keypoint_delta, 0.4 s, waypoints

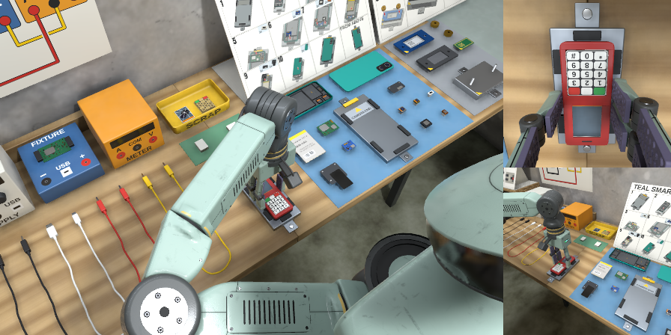R 23 808 515, 0 100 0, -83 0 -56, 47. Base. Camera 1648, -1 81 58, 100 2 0

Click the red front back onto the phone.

R500499500512500508487500491 B500500500
